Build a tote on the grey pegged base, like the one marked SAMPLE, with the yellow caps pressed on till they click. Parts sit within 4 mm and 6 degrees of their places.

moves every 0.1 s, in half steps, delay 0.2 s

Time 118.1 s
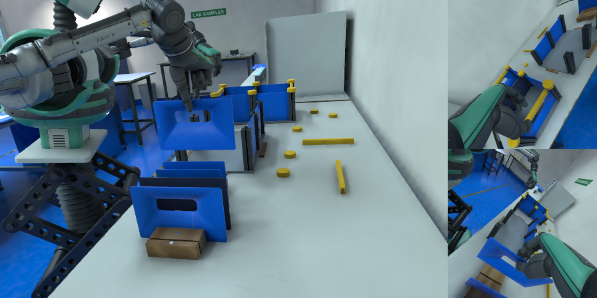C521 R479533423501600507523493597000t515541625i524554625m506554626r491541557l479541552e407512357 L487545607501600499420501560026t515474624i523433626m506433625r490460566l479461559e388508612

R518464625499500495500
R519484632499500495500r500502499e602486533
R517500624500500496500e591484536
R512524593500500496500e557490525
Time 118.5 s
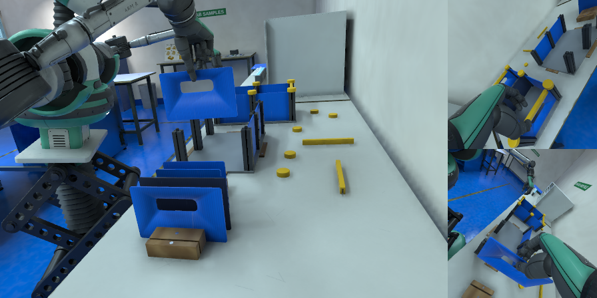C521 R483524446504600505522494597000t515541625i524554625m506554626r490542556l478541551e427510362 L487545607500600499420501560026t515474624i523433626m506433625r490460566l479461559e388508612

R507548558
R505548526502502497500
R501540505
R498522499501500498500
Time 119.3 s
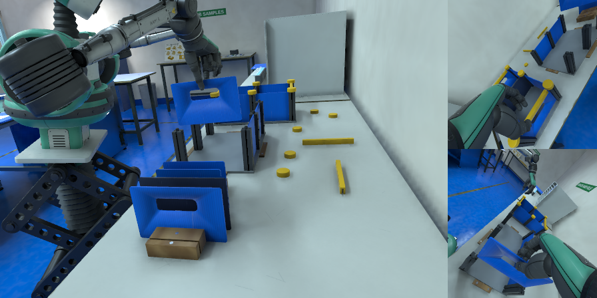C521 R484534460506600505522493597000t515541625i524554625m506554626r490543556l478541551e434510365 L487545607501600498420501560026t515474624i523433626m506433625r490460566l479461559e388508612

hold
hold
hold
R499504497500498500500
R500510496501496498500
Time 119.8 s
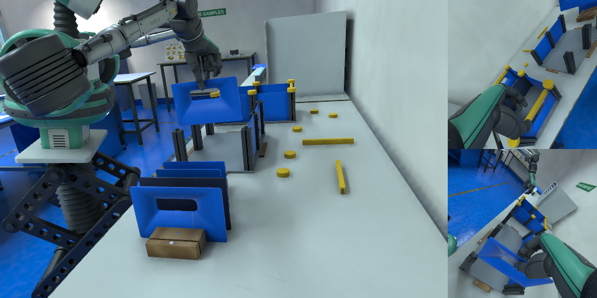C521 R485534460506600505522493597000t515541625i524554625m506554626r490543556l478541551e434510365 L487545607501600499420501560026t515474624i523433626m506433625r490460566l479461559e388508612

R500510496
R501508498
R500508500
R499510502
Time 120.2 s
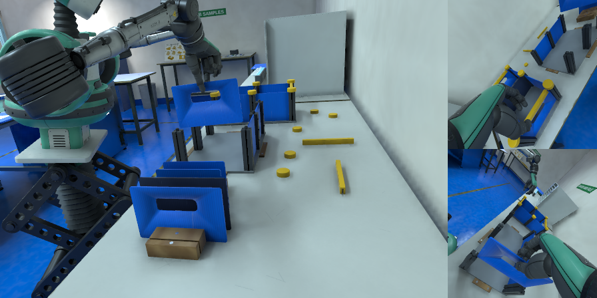C521 R485536459507600506521493598000t515541625i524554625m506554626r490543556l478541551e433511365 L487545607501600499420501560026t515474624i523433626m506433625r490460566l479461559e388508612

R500510500
R500510500
R498510499
R497510501
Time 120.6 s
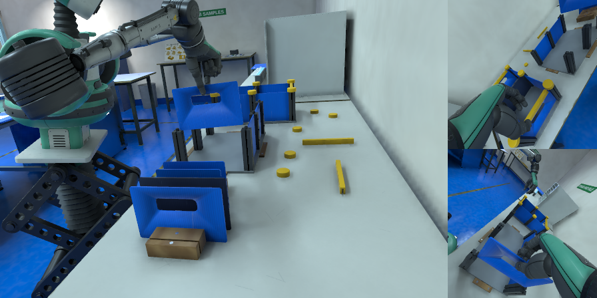C521 R485538459507600506521493598000t515541625i524554625m506554626r490543556l478541551e433512365 L487545607501600498420501560026t515474624i523433626m506433625r490460566l479461559e388508612

R497506501
R495504501
R498504499501500503500
R504506498501500505500
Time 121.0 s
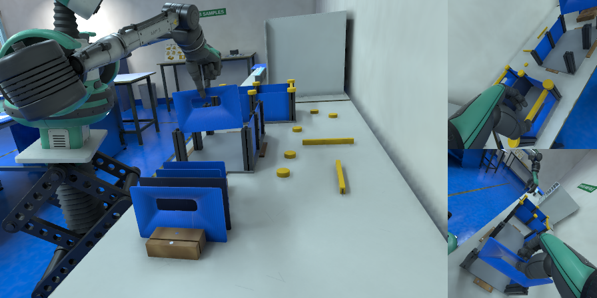C521 R484539459507600506521493598000t515541625i524554625m506554626r490543556l478541551e433512364 L487545607501600498420501560026t515474624i523433626m506433625r490460566l479461559e388508612

R511508497502500508500
R511510497502500508500
hold
hold
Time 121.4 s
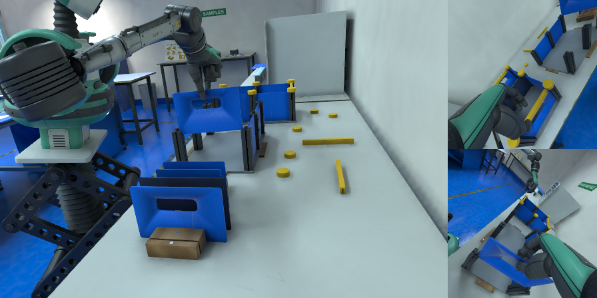C521 R485541459503600507521493598000t515541625i524554625m506554626r490543556l478541551e434512365 L487545607501600499420501560026t515474624i523433626m506433625r490460566l479461559e388508612

hold
hold
R500500500
R500508500
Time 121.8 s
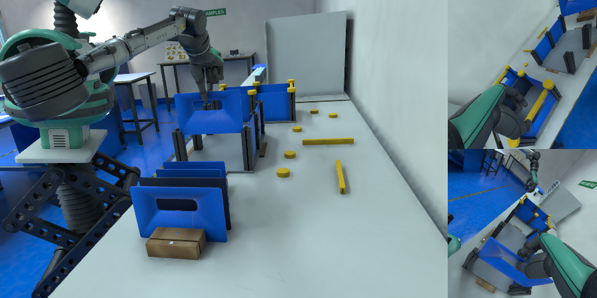C521 R486542459502600507521493597000t515541625i524554625m506554626r490543556l478541551e434513365 L487545607501600498420501560026t515474624i523433626m506433625r490460566l479461559e388508612

R500520500
R500538500499500502500
R500554500
R500568500
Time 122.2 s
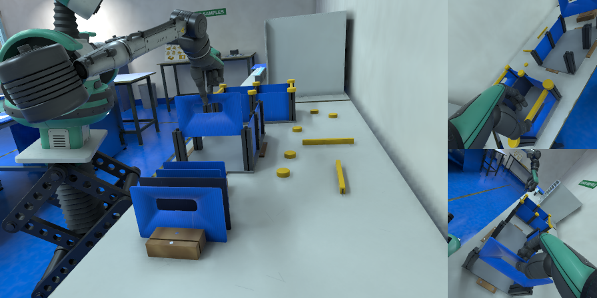C521 R486546459501600507521493597000t515541625i524554625m506554626r490543556l478541551e433513365 L487545607501600498420501560026t515474624i523433626m506433625r490460566l479461559e388508612

R500576500
R500576500
R500570500
R500554500
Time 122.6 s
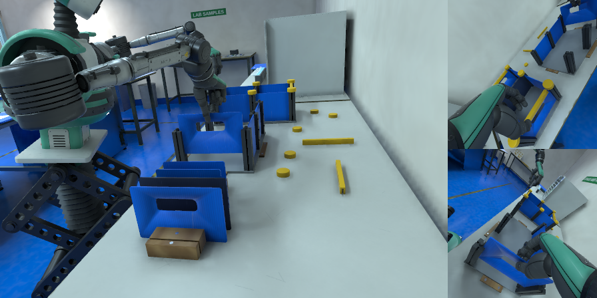C521 R486560459501600507521493598000t515541625i524554625m506554626r490543556l478541551e432517364 L487545607501600499420501560026t515474624i523433626m506433625r490460566l479461559e388508612

R500534500
R498516499
R500506500
hold
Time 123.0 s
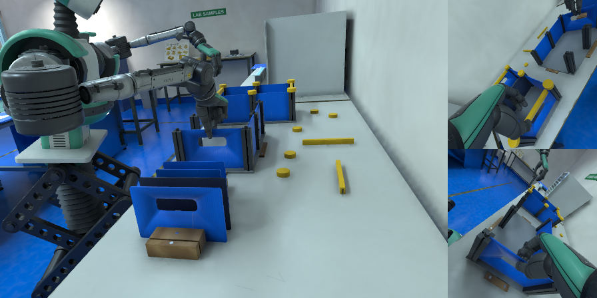C521 R486569459501600507521493598000t515540625i524554625m506554626r490543556l478541551e432519364 L487545607501600499420501560026t515474624i523433626m506433625r490460566l479461559e388508612

R500500500
hold
Rt501506498i499497499m500497499
R500498500t499500500i500499500m500499500
R500496500t500499500i500501500m500501500
R500496500t500498500i500502500m500502500
R500496500t500498500i500503500m500503500
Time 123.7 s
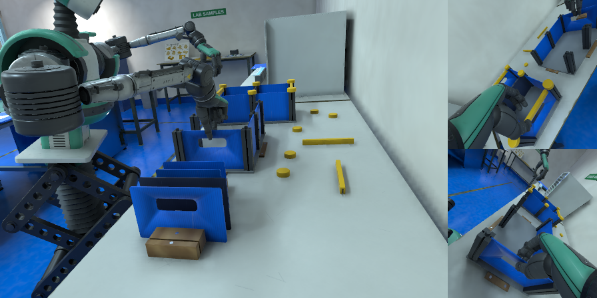C521 R486569459501600507521493598001t515539625i524555626m506555626r490543556l478541551e432519364 L487545607501600498420501560026t515474624i523433626m506433625r490460566l479461559e388508612

Rt500497500i500503500m500503500
Rt500493500i500507500m500506500r500499504l500500502
Rt500494499i500504500m500505499l500499503
Rr500498507l501498506
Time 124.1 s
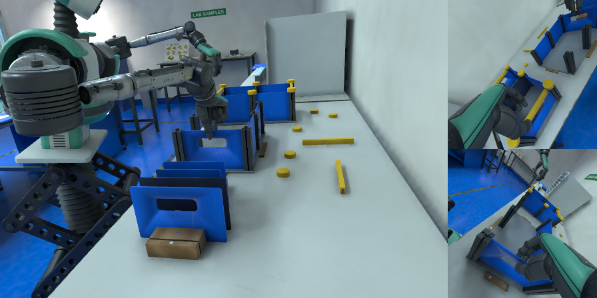C521 R486568459501600507521493598008t515536625i524559626m506558626r490543556l478541551e432518364 L487545607501600499420501560026t515474624i523433626m506433625r490460566l479461559e388508612

hold
Rr500500504l500500503
R500486500r500500502l500500502
R498466499r500500502l500500502
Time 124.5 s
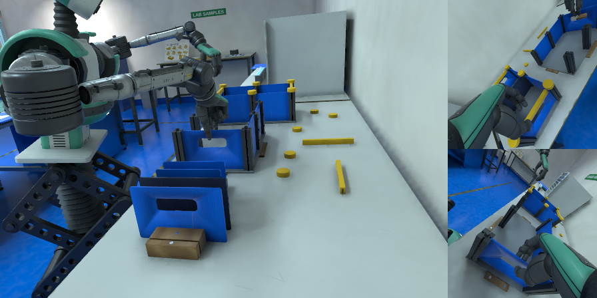C521 R486568459501600507521493598016t515531624i524562626m506562625r490541563l479540557e432518364 L487545607501600499420501560026t515474624i523433626m506433625r490460566l479461559e388508612

R498438492
R495418481t500499500i500502500m500501500r500500502
R489424452r500499501
R482450417m500501500
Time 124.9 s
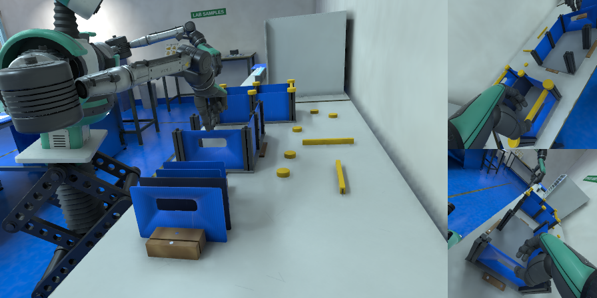C521 R486557457501600507521493597016t515531624i524562626m506562625r490541565l479540559e431516364 L487545607501600498420501560026t515474624i523433626m506433625r490460566l479461559e388508612

R477480386499502502500
R473498370
R475506364e393490480
R475510366502502501500e403498491
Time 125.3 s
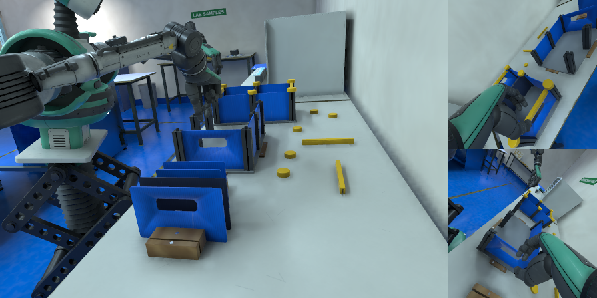C521 R482551436501600507522493597018t515530624i524563626m506563625r490540566l479540559e413513358 L487545607501600498420501560026t515474624i523433626m506433625r490460566l479461559e388508612

R478520384
R482534410
R489540444
R497536475
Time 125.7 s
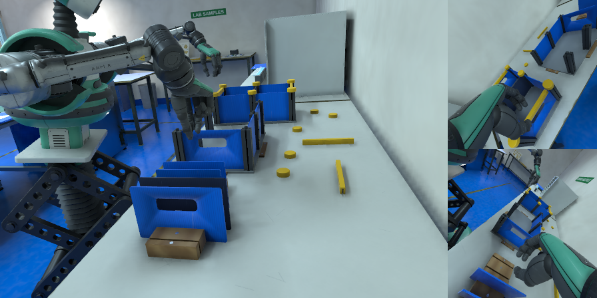C521 R477554413501600508523492597018t515530624i524563626m506563625r490540566l479540559e396512357 L486545607501600498420501560026t515474624i523433626m506433625r490460566l479461559e388508612

R500524493497500501500
hold
hold
hold
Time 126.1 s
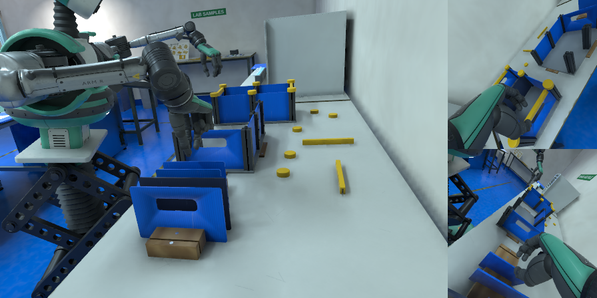C521 R477560410501600507523493597018t515530624i524563626m506563625r490540566l479540559e395512357 L487545607500600498420501560026t515474624i523433626m506433625r490460566l479461559e388508612

R500508500t500501500i499498500
R500520500t500505499i499496499m500497499r500500499l500500499
R499536502t500501500i500499500m500499500r499500500l500499501
R499544502t500503499i500498499m500498499l500499500
R500542500500498500500t500499500i500501500m500500501r500500501l500500501
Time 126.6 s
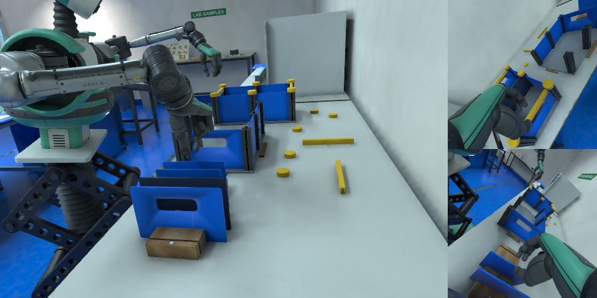C521 R477562410500600507523493597014t515533624i523561625m506562625r490540565l479540559e395512357 L487545607501600499420501560026t515474624i523433626m506433625r490460566l479461559e388508612

R498532499
R500518500t500498501
hold
hold
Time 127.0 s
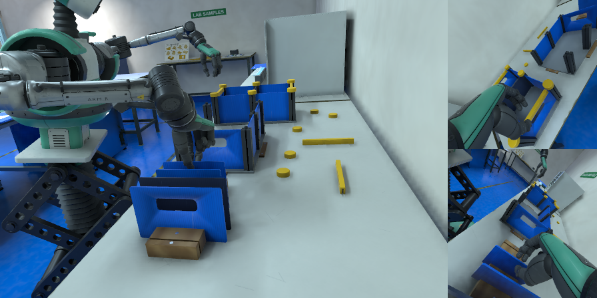C521 R477570410500600507522493597014t515533624i523561625m506562626r490540566l478539560e396512357 L487545607501600499420501560026t515474624i523433626m506433625r490460566l479461559e388508612

hold
Rt500503500i500498500m500496499
Rt500505500i500496501m500494500
Rt500505500i500496500
Rt500505500i500495500m500495500
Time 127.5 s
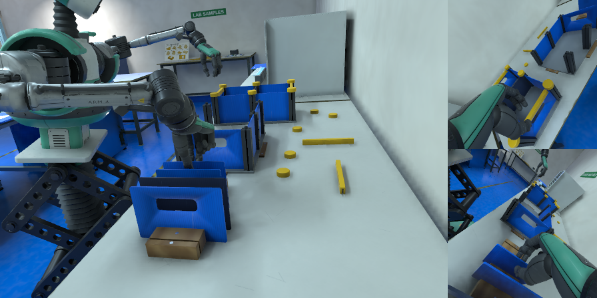C521 R477571410500600507522493597011t515534624i523560625m506558625r490540566l478539560e396512357 L487545607501600498420501560026t515474624i523433626m506433625r490460566l479461559e388508612

Rt500505500i500494500m500494500
Rt500505500
R500498500t500502500i500494500m500499500
R500490500t500505498i500498499m500498498r500500499l501500499
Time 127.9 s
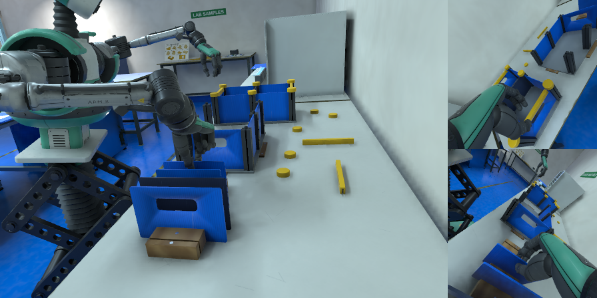C521 R477571410500600507522493597001t515538625i524554626m506553626r490540566l478539560e396512357 L487545607501600498420501560026t515474624i523433626m506433625r490460566l479461559e388508612

R500480500t501509496i499497498m499496497r500500497l501500497
R500460500t501510496i499497497
R500438500t501513496i499497498m499494498r500500497
R498408499t501512497r500500497l501500498
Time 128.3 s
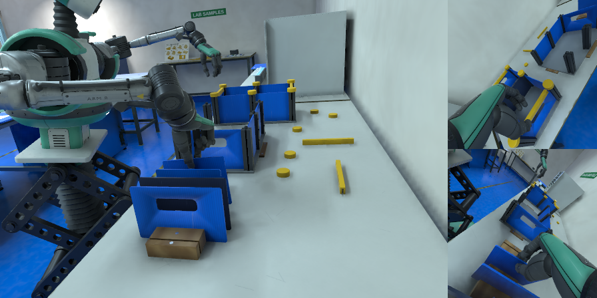C521 R477567410500600507522493597000t515538624i523552626m506552625r490540564l479539557e395512357 L487545607500600499420501560026t515474624i523433626m506433625r490460566l479461559e388508612

R498386499t501511497m500494498r500500497l501500498
R498372503500502500500i499494498r500500497l501500498e519508500
R500370512500504500500r500500497l500500498
R500390539500516500500
